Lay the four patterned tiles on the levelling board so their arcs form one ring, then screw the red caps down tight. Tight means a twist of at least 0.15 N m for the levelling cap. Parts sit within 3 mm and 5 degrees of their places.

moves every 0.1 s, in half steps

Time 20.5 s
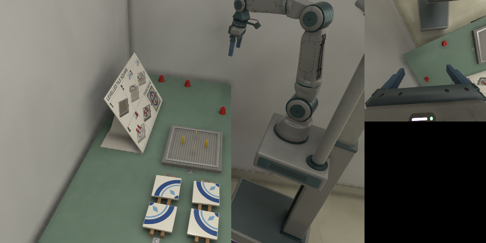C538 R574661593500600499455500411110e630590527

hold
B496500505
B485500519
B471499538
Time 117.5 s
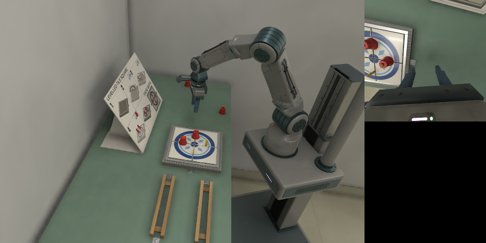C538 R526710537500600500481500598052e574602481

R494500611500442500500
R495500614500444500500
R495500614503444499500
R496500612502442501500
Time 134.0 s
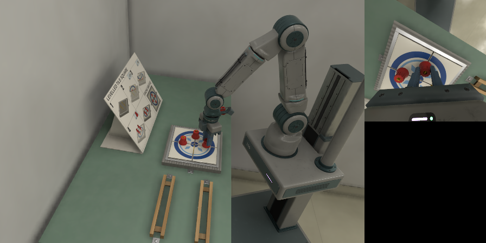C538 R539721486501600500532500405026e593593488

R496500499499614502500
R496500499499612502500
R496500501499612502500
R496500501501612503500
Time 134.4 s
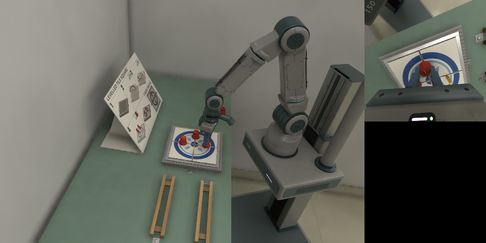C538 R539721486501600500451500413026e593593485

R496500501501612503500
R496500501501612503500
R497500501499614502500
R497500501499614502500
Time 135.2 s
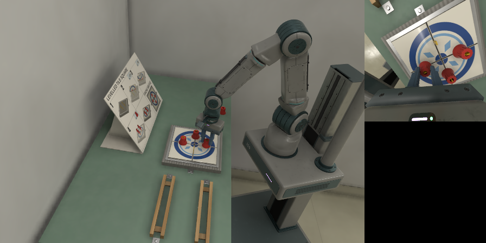C538 R539721486501600500418501557026e593594478

R499500502499612502500
R499500502499614502500
R499500502500614500500
R499500502500612500500e497508457
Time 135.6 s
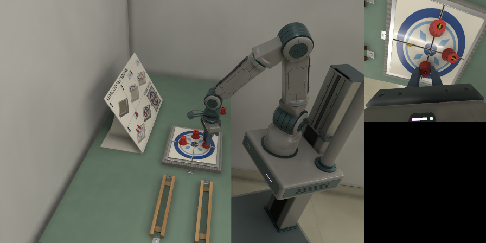C538 R539722486500600500488500599026e593595473

R499500502500604500500e497516436
R499500502500566500500
hold
hold
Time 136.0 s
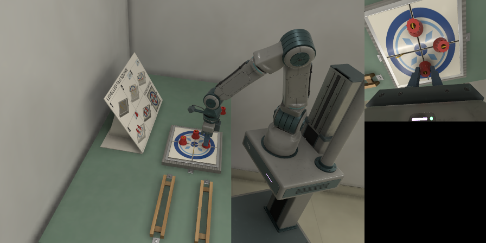C538 R539722486500600500527500596026e593597465

hold
R500500500500454500512e499502496
R500500500500408500500
R500500500502390501500
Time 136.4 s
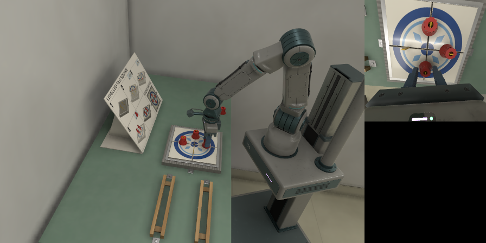C538 R539722486500600500485500599038e593596465

R499500502500388500500
R500500500500388500500
R500500500500390500500
R503500499500390500500
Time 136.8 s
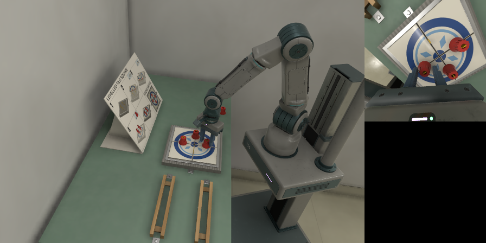C538 R539722486500600500417500556038e593595473

R500500500500390500500
R498500499500388500500
R500498500502388501500
R500498500502390501500
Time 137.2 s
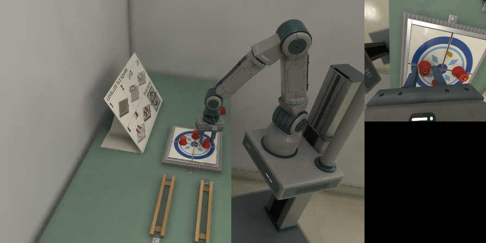C538 R539722486500600500403500476038e593594478

R500500500500390500500
R500500500501390498500
R500500500501390498500
R500500500500390500500
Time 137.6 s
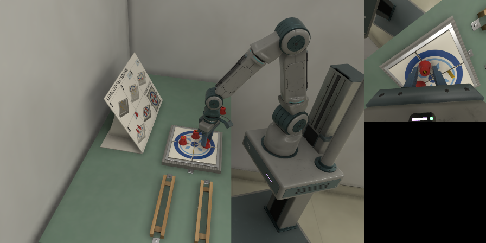C538 R539722486500600500451500413038e593593482

R500500500500390500500
R502500501500388500500
R500500500500388500500
R500500500502390501500
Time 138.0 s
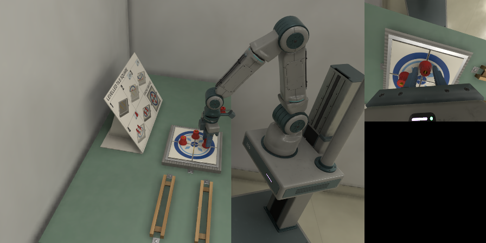C538 R539722486500600500531500405038e593593485

R500500500502390501500
R500500500500388500500
R500500500500388500500
R500500500502390501500
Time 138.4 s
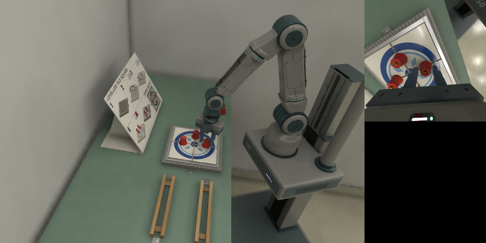C538 R539722486500600500591500458038e593593488

R500500500502390501500
R500500500501390498500
R500500500501390498500
R500500500500390500500
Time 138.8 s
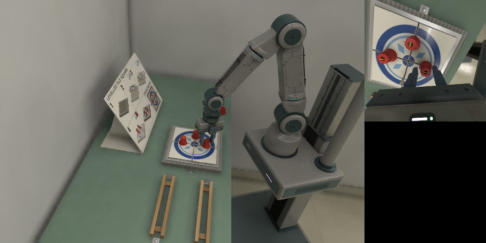C538 R539722486500600500593500538038e592593491

R500500500500388500500
R500500500500388500500
R500500500500390500500
R500500500500390500500
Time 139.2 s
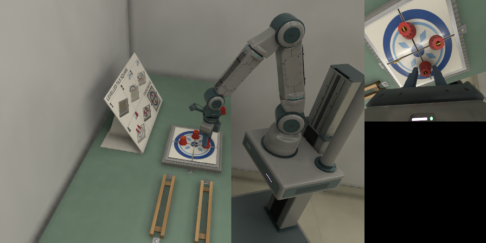C538 R539722486500600500535500594038e592593494

R500500500500394500500
R500500500500426500500
R502500501500468500482
R500500500500532500500
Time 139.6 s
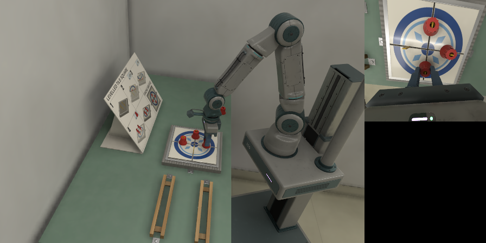C538 R539722486500600500494500600026e592593496

R500500500500584500500
R500500500500608500500
R500500500500612500492
R501500498500614500500
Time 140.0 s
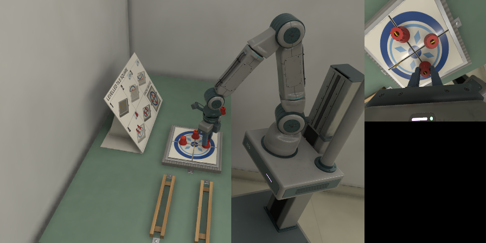C538 R539722486500600500567500575025e592593493

R501500498499614502500
R499500497499612502500
R499500497500612500500
R499500497499612502500
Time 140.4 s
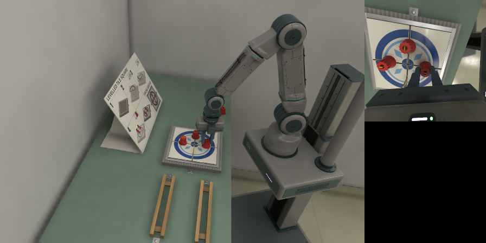C538 R539722486501600500600499500025e592593491

R499500497499612502500
R499500497499612502500
R498500499499612502500
R496500499499612502500
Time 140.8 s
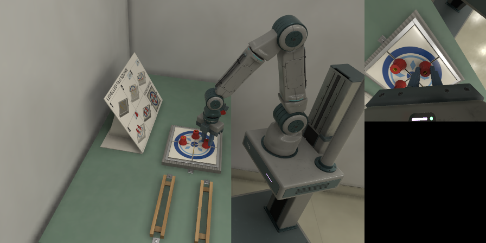C538 R539722486501600500568500426025e592593488

R496500499499612502500
R496500499499612502500
R496500499499612502500
R496500499499614502500
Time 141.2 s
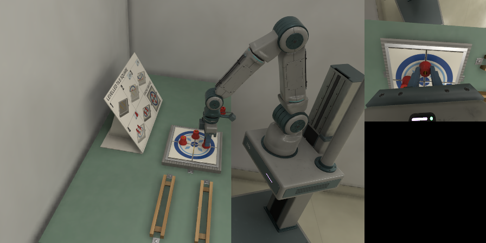C538 R540722486501600500491500400025e592593485

R496500501501614503500
R496500501501612503500
R496500501501612503500
R497500501501612503500
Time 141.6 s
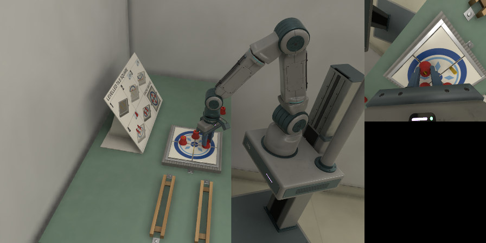C538 R539722486501600500420500440025e592594482

R497500501501612503500
R497500501501612503500
R497500501500612500500
R497500501500614500500
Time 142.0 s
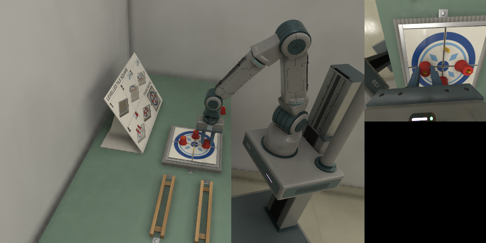C538 R539722486501600500402501519025e593594478

R499500502500614500500
R499500502500612500500
R499500502500612500500
R499500502500612500500
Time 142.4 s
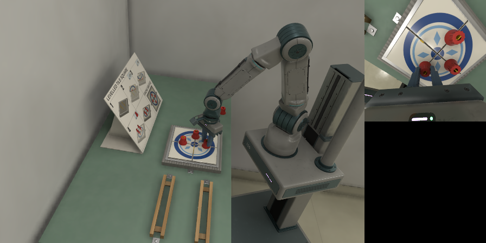C538 R539722486501600500448500585026e593595473

R499500502500612500500
R498500499499614502500
R499500502500608500500e500514448
R502500501500568500500
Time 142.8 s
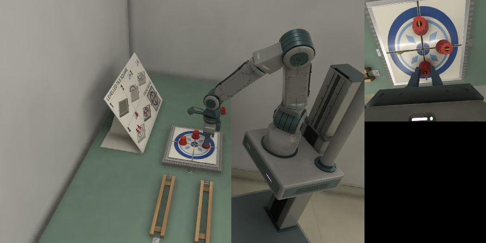C538 R539722486500600500521500598026e593597465

R497500501500528500500
hold
R500500500
R500500500500502500526
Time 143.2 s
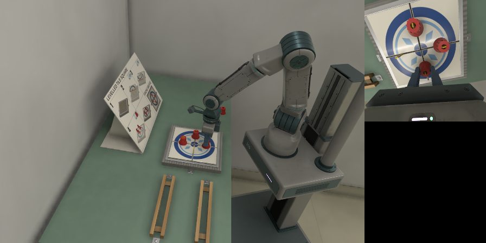C538 R539722486500600500527500596029e593598463

hold
hold
hold
R500496500
R501472503500498500500e525496489
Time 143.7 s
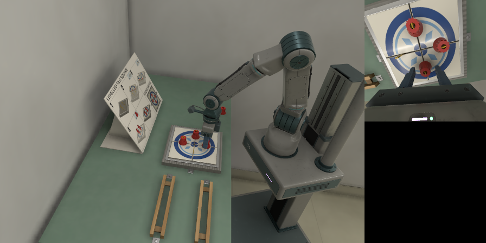C538 R539722486500600500528500596052e593597463

R504446508500490500500e544490487
R514444530500462500500e543486503
R520458555500434500500e535478541
R526478571500418500500
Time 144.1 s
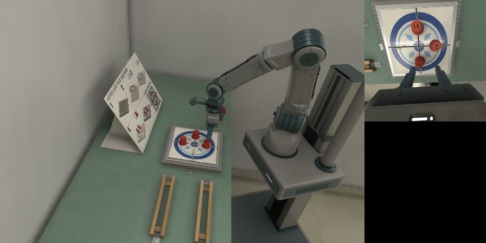C538 R541711492500600500501500600052e601594465

R528494576503412499500
R528500576503412499500
R527500574500410500500
R529500574500410500500
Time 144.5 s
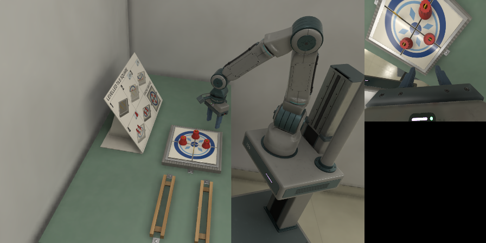C538 R547711508500600500440500580052e604590481

R529500574502410501500
R527500574503410499500
R529500574503410499500
R529500574500410500500
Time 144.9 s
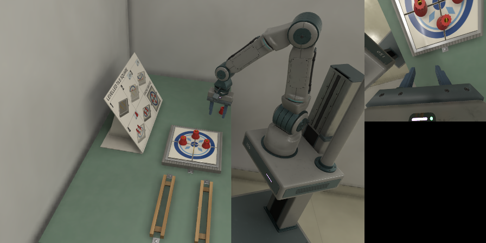C538 R553711524500600500403500526052e605590489

R529500574500410500500
R526500576503410499500
R527500574503410499500
R529504574501410498500
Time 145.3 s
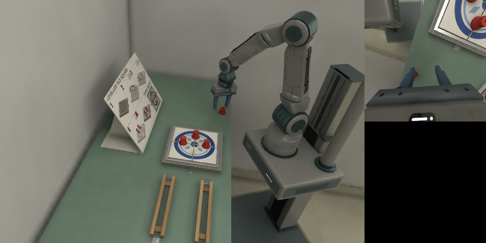C538 R559711540500600500408500461052e602591493

R529508574501410498500
R527516574500410500500
R528524572502414501500
R521534553502436501500
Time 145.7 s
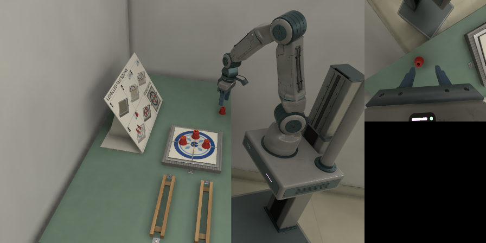C538 R565714556500600500451500413052e594593500

R512536529501462498500
R505524512501484498500
hold
hold
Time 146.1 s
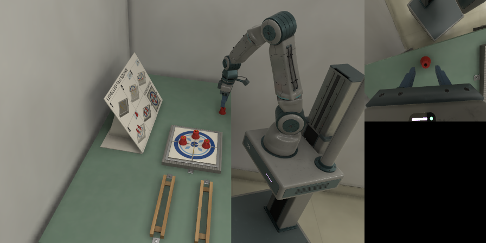C538 R567719560500600500467500406052e589595505

R501500498
R500504500
R501522498
R503542497
